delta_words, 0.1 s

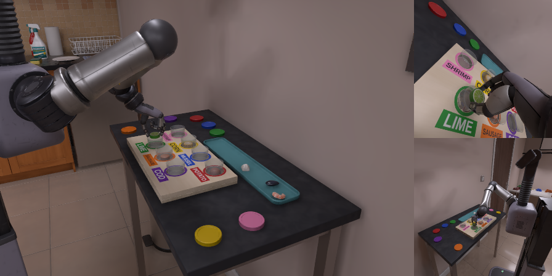R -181 407 992, 0 100 1, 99 -1 14, 18, tips 13 18 104, 13 61 106, 5 37 57, -8 35 51. Base. Camera 1336, -1 40 92, 100 2 0

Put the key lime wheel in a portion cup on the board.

R close 3t500501500i500498500m500500500 B500500500
